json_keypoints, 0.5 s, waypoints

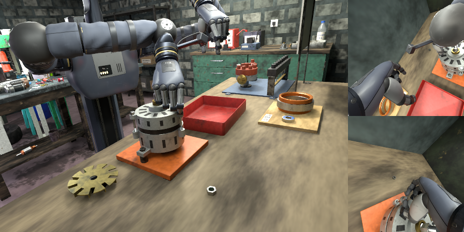R 583 -23 142, 0 1 -100, 82 -58 0, 5, tips 17 32 107, 18 61 108, 6 44 74, -10 40 66, -22 39 59. L 511 179 274, 0 0 -100, -97 25 0, 45, tips 15 -6 125, 15 -87 125, 6 -44 74, -10 -40 66, -21 -39 60. Camera 1002 -344 345, -75 55 -37, 62 78 -9
{"right": {"points": [582.8, -24.7, 261.7, 573.1, -15.9, 141.7, 593.6, -30.5, 141.6], "thumb": [17.2, 32.3, 106.7], "index": [18.4, 61.4, 108.4], "middle": [6.5, 43.6, 74.0], "ring": [-10.1, 40.3, 65.7], "little": [-21.6, 38.9, 59.3]}, "left": {"points": [511.9, 179.4, 393.7, 480.2, 187.4, 273.8, 542.7, 171.2, 273.6], "thumb": [15.0, -6.0, 124.6], "index": [15.1, -87.5, 125.2], "middle": [6.3, -43.6, 73.8], "ring": [-9.8, -40.0, 66.4], "little": [-21.3, -39.1, 59.7]}}

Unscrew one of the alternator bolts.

{"right": {"points": [581.5, -22.3, 261.6, 577.4, -11.9, 141.6, 586.2, -32.2, 141.5], "thumb": [17.2, 32.4, 106.7], "index": [18.4, 55.4, 108.4], "middle": [6.5, 43.6, 73.7], "ring": [-10.1, 40.4, 65.5], "little": [-21.3, 39.0, 59.5]}, "left": {"points": [511.9, 179.3, 393.7, 480.2, 187.2, 273.8, 542.7, 171.0, 273.6], "thumb": [15.0, -6.3, 124.6], "index": [15.2, -87.5, 125.1], "middle": [6.3, -43.6, 73.9], "ring": [-9.9, -40.6, 66.2], "little": [-20.7, -38.8, 59.7]}}
